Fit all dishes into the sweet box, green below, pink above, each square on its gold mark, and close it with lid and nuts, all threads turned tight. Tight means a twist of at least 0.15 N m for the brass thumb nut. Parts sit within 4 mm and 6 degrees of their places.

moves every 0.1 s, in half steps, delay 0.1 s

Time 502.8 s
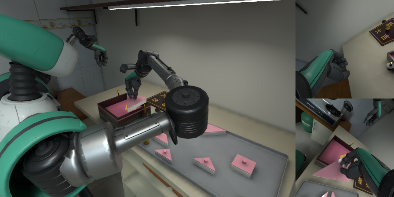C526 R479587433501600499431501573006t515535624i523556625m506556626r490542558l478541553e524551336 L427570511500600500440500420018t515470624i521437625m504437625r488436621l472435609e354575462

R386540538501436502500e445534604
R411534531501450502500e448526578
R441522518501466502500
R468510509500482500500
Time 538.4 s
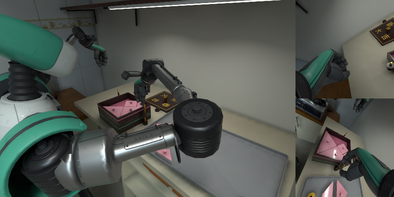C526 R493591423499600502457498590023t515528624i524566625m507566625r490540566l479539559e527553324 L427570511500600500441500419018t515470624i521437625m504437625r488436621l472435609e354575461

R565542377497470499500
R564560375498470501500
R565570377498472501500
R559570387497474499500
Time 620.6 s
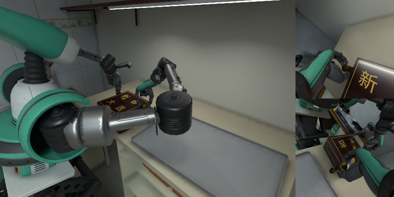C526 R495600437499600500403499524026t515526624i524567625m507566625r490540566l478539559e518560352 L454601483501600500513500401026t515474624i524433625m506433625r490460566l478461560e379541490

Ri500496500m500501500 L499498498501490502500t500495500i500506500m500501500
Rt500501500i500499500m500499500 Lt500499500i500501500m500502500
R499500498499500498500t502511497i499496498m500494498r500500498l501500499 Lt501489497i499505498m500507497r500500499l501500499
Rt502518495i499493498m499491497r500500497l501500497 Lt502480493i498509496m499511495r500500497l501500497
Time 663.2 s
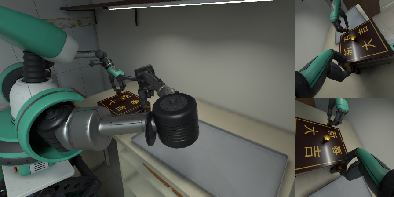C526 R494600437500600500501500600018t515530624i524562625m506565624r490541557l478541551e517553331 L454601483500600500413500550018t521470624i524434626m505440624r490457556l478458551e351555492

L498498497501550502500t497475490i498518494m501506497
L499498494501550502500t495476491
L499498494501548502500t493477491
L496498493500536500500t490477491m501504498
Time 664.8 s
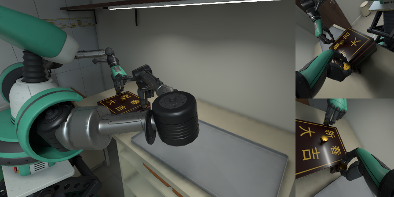C526 R493600437500600500518500598019t512530624i524561625m506566625r490543556l478542550e517551332 L454601484502600500448501585016t523468624i525434626m505441624r490457556l478458550e362556494

R500498500500548500500t506520493m499490496l501500501
R502498499499546498500t508522492i498491497m499488495
R502498499499536498500t510525491i498490496m499487495
R502498499500526500500t512524491 Lt484476490i498517495m501503499
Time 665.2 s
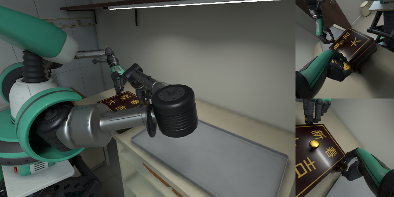C526 R493600437500600500545500589017t508532623i525560625m506567624r490543556l478542551e517549336 L454601484502600500448501585016t523468624i525434626m505441624r490457556l478458550e362556494

R502496499500520500500t514524491i497491497m499487495
R501500497500498500500 L501498497500500500500
hold
Rt516524491i497491497
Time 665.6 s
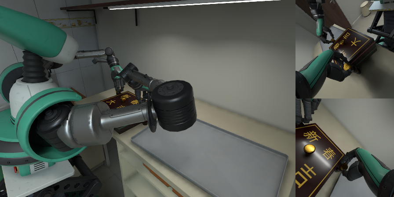C526 R493600437500600501555500584016t507532623i525560625m506567624r490543556l478542551e517548338 L454601484502600500447501585016t522468624i526434626m505441624r490457556l478458550e362556494

hold
Rt517524491i497489496m500486495
Rt514521493i497491497m500488496 Lt488479492i497514496
R502498499t506509498i499496499m500495499 Lt494491498i499506499m501501500
Rt499500500i500501500m499500500 Lt500501500i500499500m500499500
Rt500499500i500501500m500501500 Li500499500
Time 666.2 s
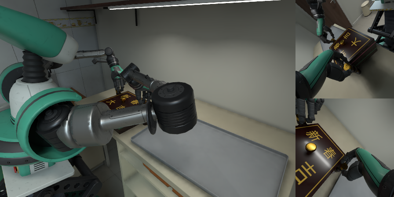C526 R493600437500600500552500585018t508531623i525561625m505567625r490543556l478542551e517549338 L454601484502600500447501585017t523469624i526434626m505441624r490457556l478458550e362556494

Rt501499500i500502500m500502500 Lt499501500i500498500m500497500
Rt501498500i500503500m500502500 Lt498502500i500498500m500497500
Rt501495500i500505500m500504500 Lt498504499i500496499m500494500r500500501
Rt504492501i499510500m501506500r500500503l500500503 Lt494508500i499495499m501488501r500501502l500501501
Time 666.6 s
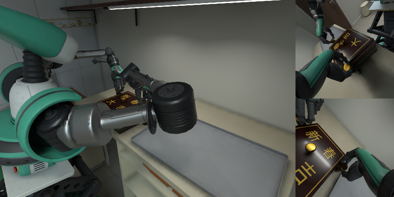C526 R493600437500600500553500585023t508529623i526564625m505570625r490543556l478542551e517549338 L454601483502600500448501585023t523472624i526431626m505438624r490457556l478458550e362556494

Rt505493501i498510500m501504500r500498506l501498505 Lt493508500i498496499r500502506l500501504
Rt505496501i498505500m501501500r500499504l501497504 Lt495504501i498499500m501494501r500501504l501502507
Rm500498500r500498505l500498504 Lr500502506
R498498501t502500500i500499500l500499504 L498498501t499499500r500501505l500500502
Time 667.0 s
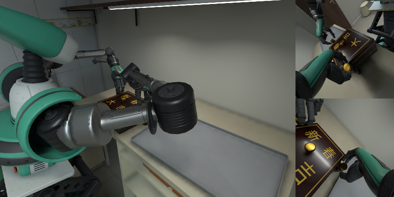C526 R493600437500600500553500585037t513521624i523573625m506574625r490541562l479539556e517549338 L454601483502600500448501585038t516480625i524427625m506427625r490459562l479460557e362556494

R498496501r500498503l500500503 L500496500r500502503l500500502
R500488500t501500500r500500502 L500486500r500500502l500501502
R499476498r500500502 L500476500l501501502
R505454493 L495454503500494500500
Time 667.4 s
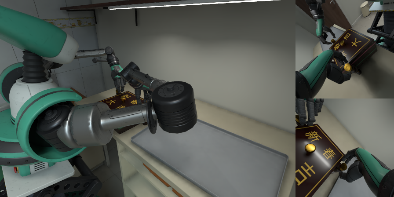C526 R493599437500600500553500585036t514522624i524573625m506573625r490540565l478539559e517548338 L454600484502600500448501585036t516479624i524428626m506427625r490460565l478461559e362555494

R514434485500502500500 L491434508500488500500
R534418467500506500500e491482457 L480418518500472500500
R552412447500508500500e488486435 L469412530500456500500e453474486
R572410429500510500500e485498418 L458410543500438500500
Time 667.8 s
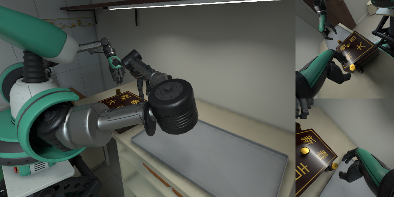C526 R498585432500600501555500583036t515522624i524573625m506573625r490540566l478539559e516545333 L452586487502600500436501577036t516479624i524428626m506427625r490460566l479461559e359552493

R585410414500512500500e481506419 L448410551501426502500
R591426406497512499500e481520419 L444422555499420503500
R596442406497512499500e478522425 L444436555498418501500
R597466405498512501500 L445460557500418500500
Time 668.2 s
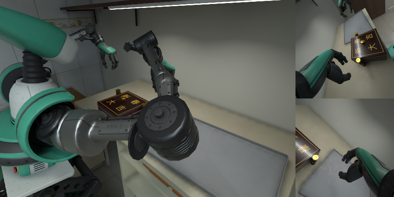C526 R515568414500600501562499579036t515522624i524573625m506573625r490540566l478539559e512547316 L441568498501600501406501533036t516479624i524428626m506427625r490460566l479461559e345549489

R596486406498514501500 L443482558500418500500
R590500411497514499500 L443494558498418501500
R581504421497512499500 L445498557498418501500
R561510437497508499500 L451504551501426502500
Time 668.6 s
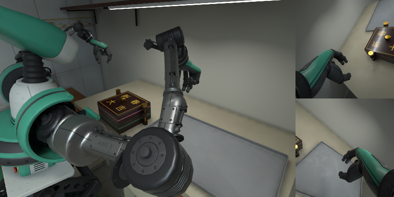C526 R536565392499600500570500572036t515522624i524573625m506573625r490540566l478539559e505556300 L428564511501600500406501467036t516479624i524428626m506427625r490460566l479461559e332554484

R542516457499506498500 L456508544501436502500
R524514477 L468512532501454502500
L480516521501472502500
L492512509501486502500
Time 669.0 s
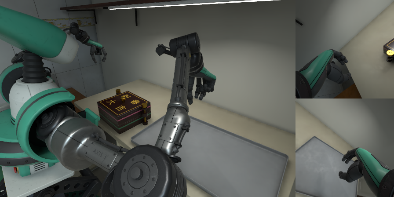C526 R542567386500600500571500570036t515522624i524573625m506573625r490540566l478539559e503559297 L422566518500600500422500437036t516479624i524428626m506427625r490460566l479461559e330556483

L498506504
hold
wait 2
R500500500
hold
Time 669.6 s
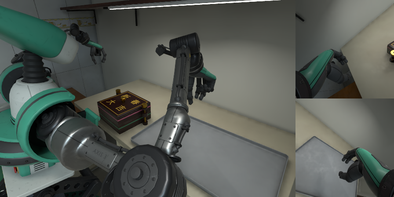C526 R542567386500600500571500570036t515522624i524573625m506573625r490540566l478539559e503559297 L421568519500600501425500434036t516479624i524428626m506427625r490460566l479461559e329556483

R498500501
hold
hold
hold
hold
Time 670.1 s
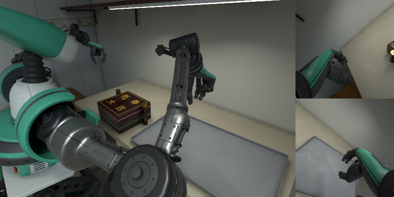C526 R542568386500600500571500570036t515522624i524573625m506573625r490540566l478539559e503559297 L421568519500600501425500434036t516479624i524428626m506427625r490460566l479461559e329556483

hold
hold
hold
hold
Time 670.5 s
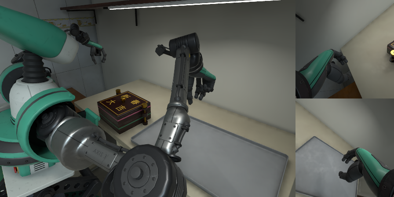C526 R542568386500600500571500570036t515522624i524573625m506573625r490540566l478539559e503559297 L421568519500600501425500434036t516479624i524428626m506427625r490460566l479461559e329556483

hold
hold
hold
hold
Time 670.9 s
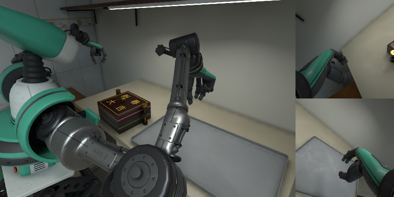C526 R542568386500600500571500570036t515522624i524573625m506573625r490540566l478539559e503559297 L421568519500600501425500434036t516479624i524428626m506427625r490460566l479461559e329556483

done
